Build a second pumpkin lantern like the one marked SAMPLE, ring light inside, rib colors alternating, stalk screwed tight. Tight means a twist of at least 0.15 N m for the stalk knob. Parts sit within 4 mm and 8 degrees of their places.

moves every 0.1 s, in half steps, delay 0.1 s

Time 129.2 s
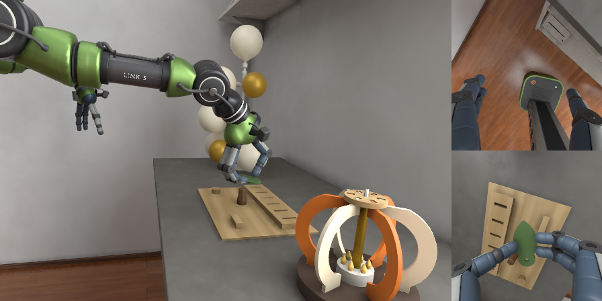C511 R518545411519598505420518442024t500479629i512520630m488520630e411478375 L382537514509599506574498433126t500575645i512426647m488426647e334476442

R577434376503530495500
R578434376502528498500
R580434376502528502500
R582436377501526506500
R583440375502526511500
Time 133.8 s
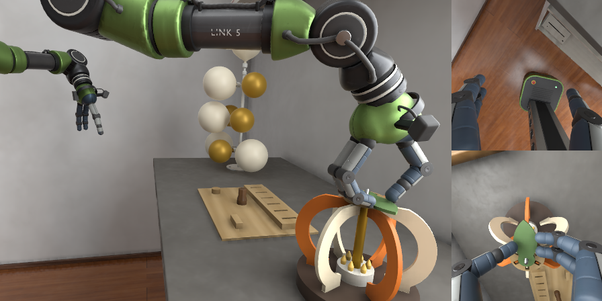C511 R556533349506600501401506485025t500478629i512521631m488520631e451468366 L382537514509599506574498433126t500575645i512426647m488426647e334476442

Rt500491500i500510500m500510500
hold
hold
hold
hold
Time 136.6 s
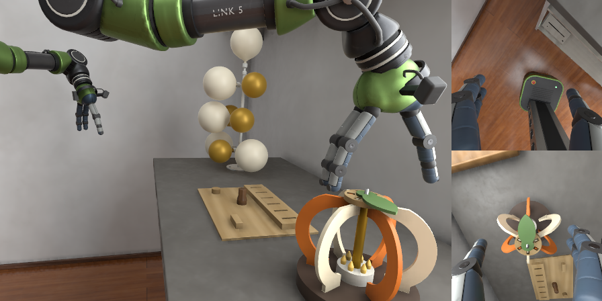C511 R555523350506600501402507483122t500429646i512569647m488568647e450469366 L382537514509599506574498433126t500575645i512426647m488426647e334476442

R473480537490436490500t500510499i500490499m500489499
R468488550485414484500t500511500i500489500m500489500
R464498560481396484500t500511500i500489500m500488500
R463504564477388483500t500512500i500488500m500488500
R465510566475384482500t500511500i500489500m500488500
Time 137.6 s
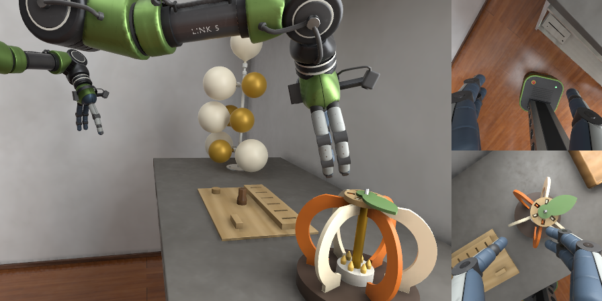C511 R544524372529595495497496400054t500463646i512535647m488533647e442472371 L382537514509599506574498433126t500575645i512426647m488426647e334476442

R475526566463384492500t500506500i500495500m500495500
R475528566461386491500t500501500i500499500m500499500
R477530567461386493500t500504499i500497499m500494499
R478532565460386495500t500502500i500498500m500498500
R478532563458386497500t500504499i500497499m500498499
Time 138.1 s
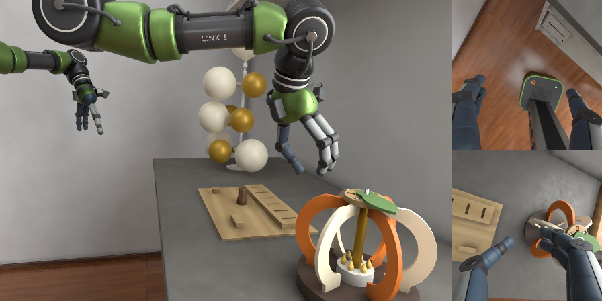C511 R540530385539592497568469433038t500472646i512527646m488527646e444472376 L382537514509599506574498433126t500575645i512426647m488426647e334476442

R476532562457386499500t500501500i500499500m500500501
R476530562457388499500
R476530562457388499500t500499500
R476530562457386501500
R475528560456386503500m500500499
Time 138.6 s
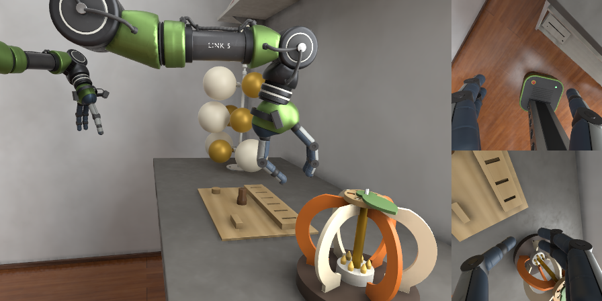C511 R536537397541591502591459504035t500474645i512526646m488526647e445471381 L382537514509599506574498433126t500575645i512426647m488426647e334476442

R475526560458386503500
R473524560458386503500
R471522557460386506500
R471518557460386506500
R471514557462386506500
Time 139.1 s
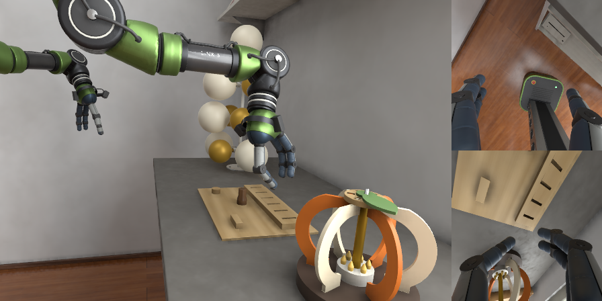C511 R531542409536593506556473578036t500473645i512526646m488526646e442472388 L382537514509599506574498433126t500575645i512426647m488426647e334476442

R469512559464384506500
R469512557465384509500
R469510557467384509500
R471508557469384510500
R469506557473382510500
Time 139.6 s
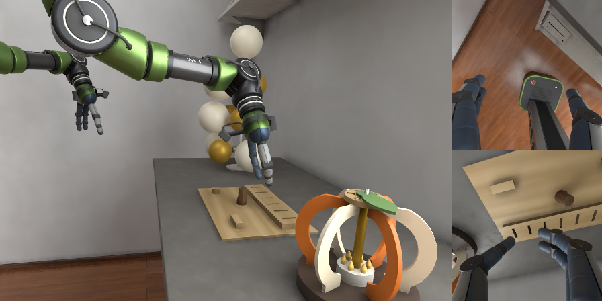C511 R525546422524597507472500596036t500473645i512526646m488526646e434474390 L382537514509599506574498433126t500575645i512426647m488426647e334476442

R471506557475382513500
R471506557477382513500
R473508556481382514500
R474510554484386515500
R477512550487394513500
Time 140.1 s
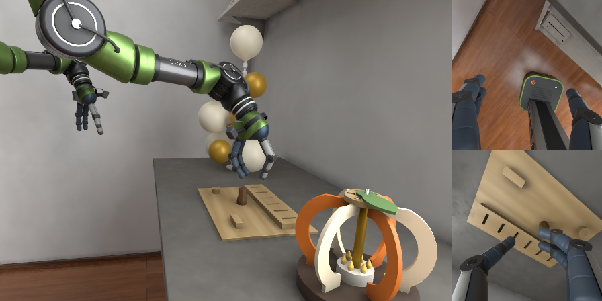C511 R519547433510599504414507550036t500473645i512526646m488526646e430475390 L382537514509599506574498433126t500575645i512426647m488426647e334476442

R481518541492412510500
R485524530494434509500
R490524518497458505500
hold
hold
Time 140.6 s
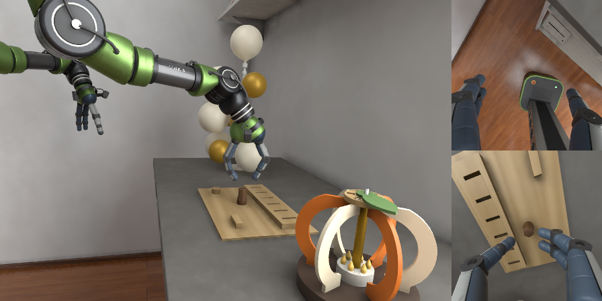C511 R515551441500600500400500494036t500473645i512526646m488526646e430475390 L382537514509599506574498433126t500575645i512426647m488426647e334476442

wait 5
R500500498
hold
hold
R498498498
hold
hold
R498518498500496500500
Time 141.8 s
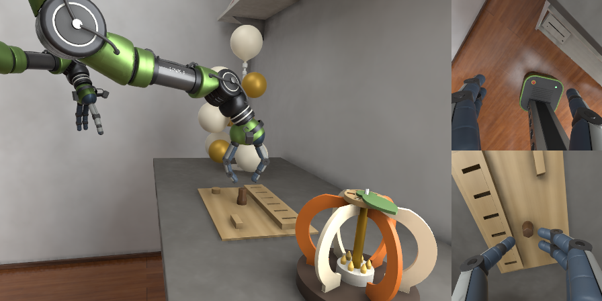C511 R515552442500600500400500490036t500473645i512526646m488526646e431475390 L382537514509599506574498433126t500575645i512426647m488426647e334476442

R498538498502492500500
R498546498
R498544500
R498532500500498500500
R498522500
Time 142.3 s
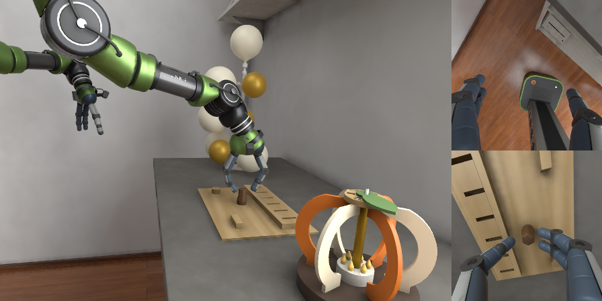C511 R515560442500600500401500487036t500473645i512526646m488526646e433474391 L382537514509599506574498433126t500575645i512426647m488426647e334476442

hold
hold
hold
Rt500504500i500496500m500497500
Rm500496500
Rt500505500i500496500
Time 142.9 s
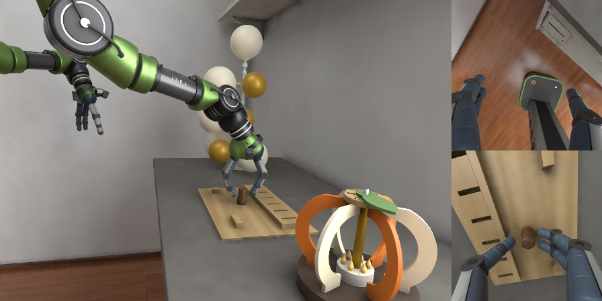C511 R515562442500600500401500486033t500474645i512525646m488525646e433474392 L382537514509599506574498433126t500575645i512426647m488426647e334476442

Rt500504500i500496500m500496500
Rt500504500i500496500m500496500
Rt500504500i500496500m500496500
Rt500504500i500496500m500496500
Rt500504500i500496500m500496500
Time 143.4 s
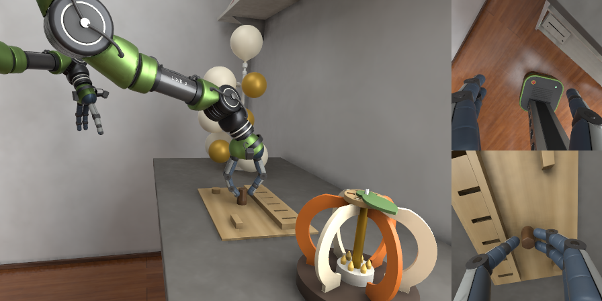C511 R515562442500600500401500486021t500480645i512519646m488519646e433474392 L382537514509599506574498433126t500575645i512426647m488426647e334476442

Rt500504500i500496500m500496500
Rt500504500i500496500m500496500
Rt500504500i500496500m500496500
Rt500501500i500499500m500500501
Rt500508497i500494498m500495498
R498500498t500515493i500488495m500488495
R498498498t500520490i500484493m500484493
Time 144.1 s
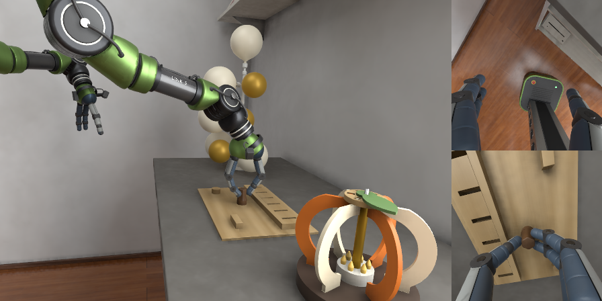C511 R515562442500600500401500486012t500485645i512514647m488515647e433474392 L382537514509599506574498433126t500575645i512426647m488426647e334476442

R498486498
R498470500i500484493m500483493
R498458500
R498456500
R498468498
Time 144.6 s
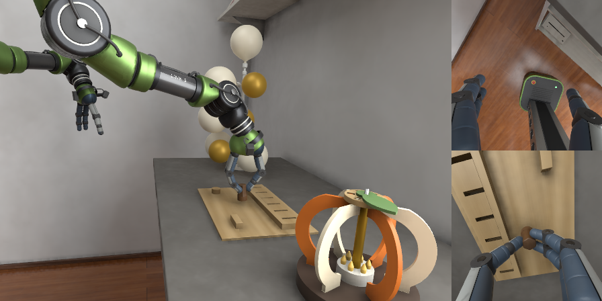C511 R515558442500600500401500486010t500487644i512513646m488515646e432474391 L382537514509599506574498433126t500575645i512426647m488426647e334476442

hold
R498492498
hold
hold
hold
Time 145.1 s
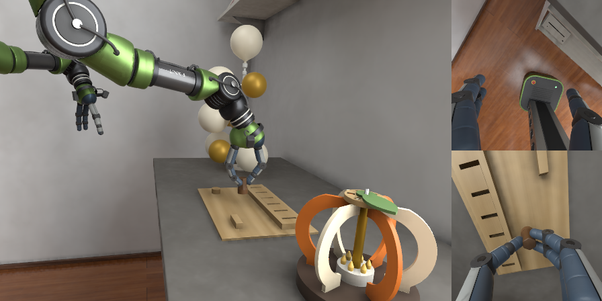C511 R515554441500600500401500486010t500487644i512513646m488515646e431475390 L382537514509599506574498433126t500575645i512426647m488426647e334476442

R502480492500500498500
R504460482501502496500
R514440456504506491500
R521430431505510485500
R534424403509514479500
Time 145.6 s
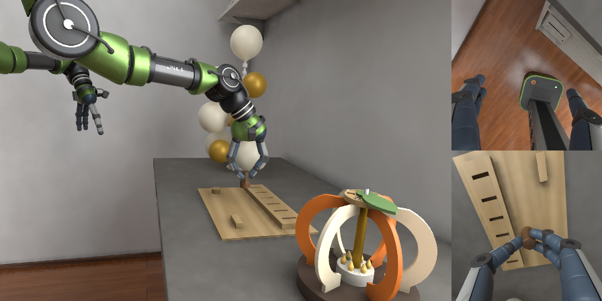C511 R518546436504600502401504489010t500487644i512513646m488515646e427476386 L382537514509599506574498433126t500575645i512426647m488426647e334476442

R539424386509516477500
R546424375507518479500
R549428370504520480500
R552432368503522486500
R556438365502522490500
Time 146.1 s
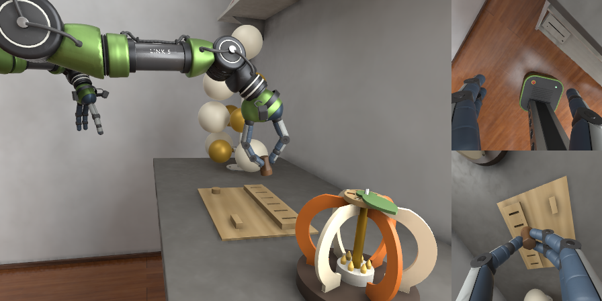C511 R528531412518598506402518502010t500487644i512513646m488515646e419477378 L382537514509599506574498433126t500575645i512426647m488426647e334476442

R559444363503522497500
R561448362502522502500
R563454362502522509500
R565458361501524515500
R569464362502524521500
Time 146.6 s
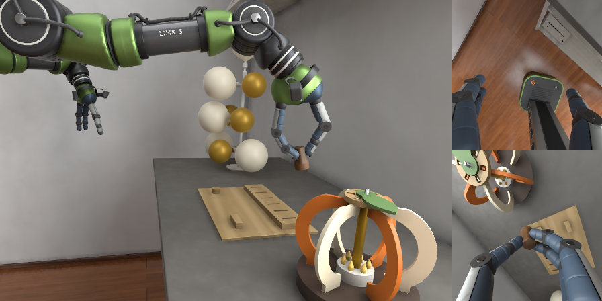C511 R539522387518598505403517516010t500487644i512513646m488515646e425477377 L382537514509599506574498433126t500575645i512426647m488426647e334476442

R573468364500526527500
R571474374499526531500
R563480391499524531500
R546496420499518522500
R530512449499514516500t500517493m500482492
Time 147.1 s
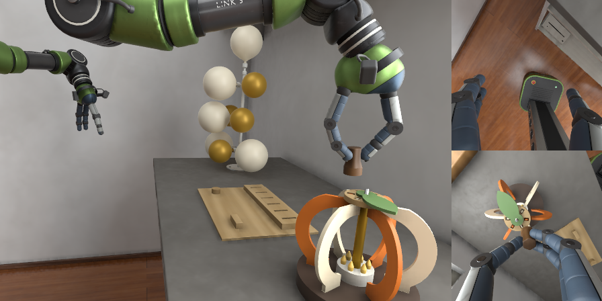C511 R553518361499600504406498533010t500487644i512513646m488515646e449470372 L382537514509599506574498433126t500575645i512426647m488426647e334476442

R512514474
R504508491
hold
hold
R498498500
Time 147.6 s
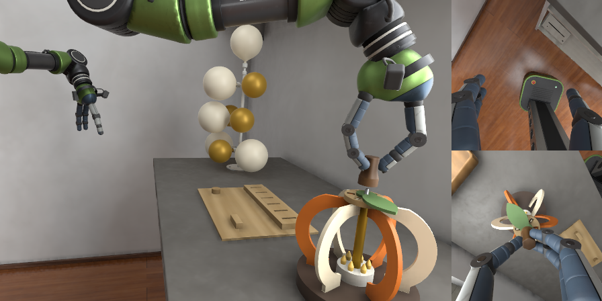C511 R556520357494600504408493538010t500487644i512513646m488514646e457466370 L382537514509599506574498433126t500575645i512426647m488426647e334476442

hold
R496498499498500498500
R496500499497500495500
R496502501
R496504501
R496504501
R496506499
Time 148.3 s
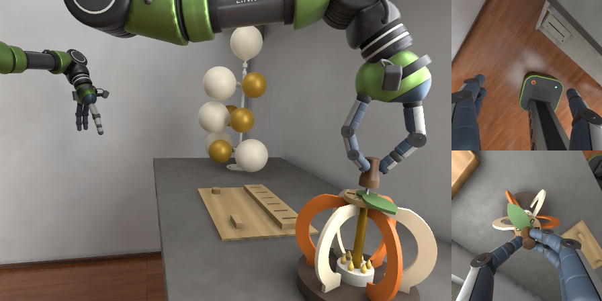C511 R556521356496600503407495538010t500487644i512513646m488514646e456466370 L382537514509599506574498433126t500575645i512426647m488426647e334476442

hold
R498504500
R498502502
hold
hold
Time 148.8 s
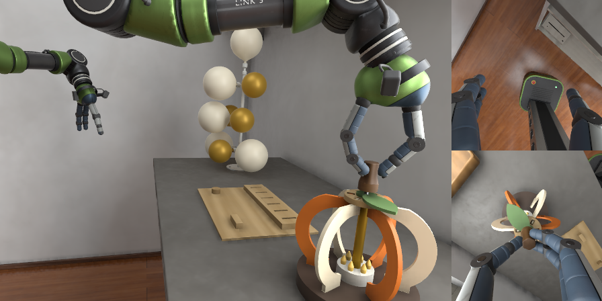C511 R556522356496600503407495538010t500487644i512513646m488514646e456466370 L382537514509599506574498433126t500575645i512426647m488426647e334476442

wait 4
R496496501
hold
hold
hold
R498500500t500516493i500485494
R498502500t500515494i500486495m500484493
R498502500502500498500t500514494i500487495
R496500499502504498500m500485493
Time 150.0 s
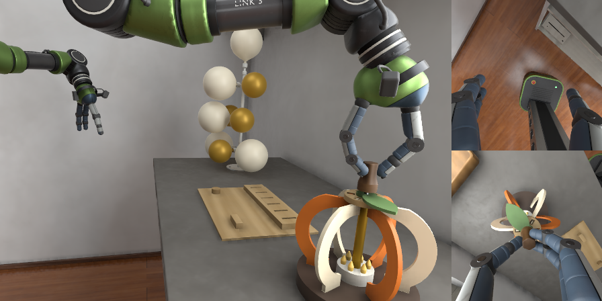C511 R556522357496600503407495538010t500487644i512513646m488514646e456466371 L382537514509599506574498433126t500575645i512426647m488426647e334476442

R496498499500520498500t500513495i500488495
R496498499500544500500
R496500499502578502500m500486494
R495500497503606505500
R495500497508624508500
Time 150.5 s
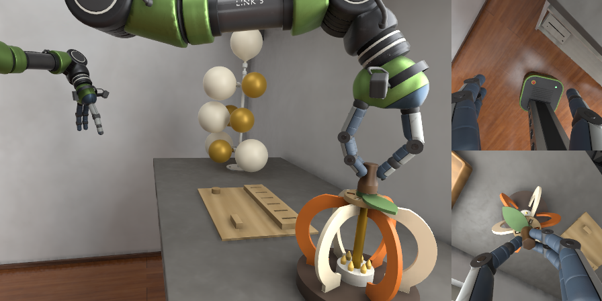C511 R556522356497600505421494562010t500486645i512513646m488514646e458465372 L382537514509599506574498433126t500575645i512426647m488426647e334476442

R495498497512632509500
R493498496519634508500
R492498498523634507500
R492498498526634502500
R492498500527634498500
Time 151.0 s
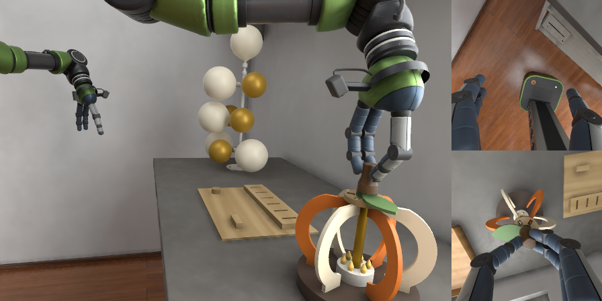C511 R555523356501599517492483598010t500486645i512513646m488514646e467459371 L382537514509599506574498433126t500575645i512426647m488426647e334476442

R491498502526636493500
R491496504523636491500
R493496505517634489500
R494496507510634490500t500512496m500485493
R498496508506634493500
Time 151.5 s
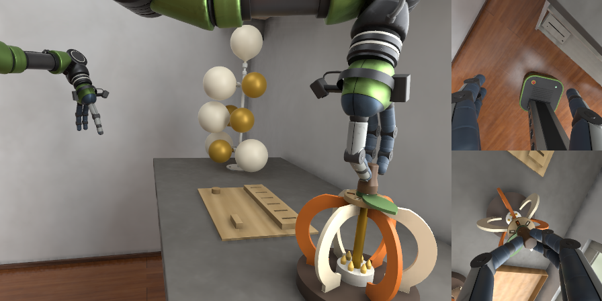C511 R554523356526595520573468561010t500487644i512514647m488515647e467459368 L382536514509599506574498433126t500575645i512426647m488426647e334476442

R500496508503634495500
R502496509503634497500
R503498507503636497500
R505498505503636497500
R505498503503636497500
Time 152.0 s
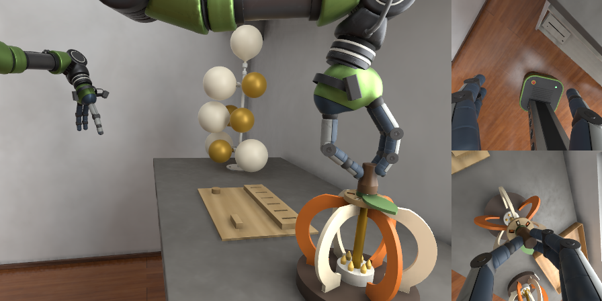C511 R554523358533593487588465468010t500487644i512514647m488515647e466460369 L382537514509599506574498433126t500575645i512426647m488426647e334476442

R505498503500636498500
R506498501500636498500
R506498499501636496500
R507498497501636496500
R505498495499636496500
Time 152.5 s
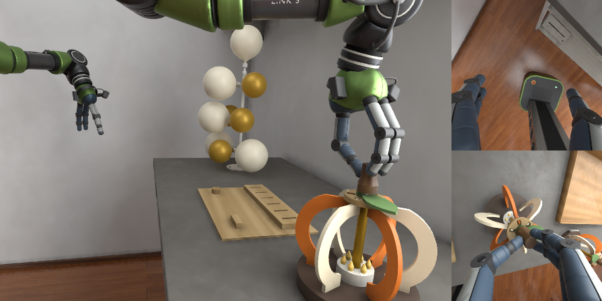C511 R555523358508593465525464410010t500487644i512514647m488515647e469457370 L382537514509599506574498433126t500575645i512426647m488426647e334476442

R505498495498636498500
R504498493498636498500
R502498492498636498500
R500498490498636498500
R498498489498632498500
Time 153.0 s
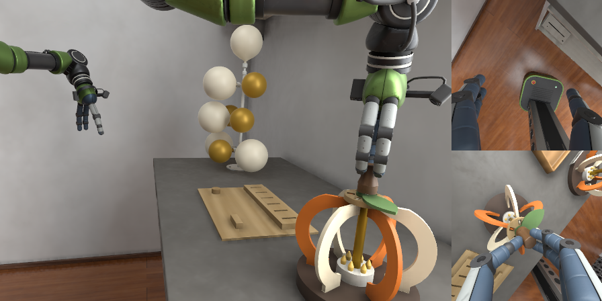C511 R556522358479593471448464422011t500486645i512513647m488515646e472455369 L382537514509599506574498433126t500575645i512426647m488426647e334476442

R496500491498614498500
R495500493498590500500
R495500495498556500500
hold
hold
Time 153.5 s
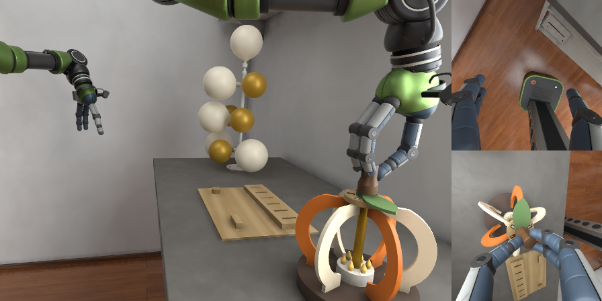C511 R556522357465594493409465478011t500486645i512513646m488514646e474453368 L382536514509599506574498433126t500575645i512426647m488426647e334476442

R492500498498504502500
hold
hold
hold
Rt500506498i500494498m500492497
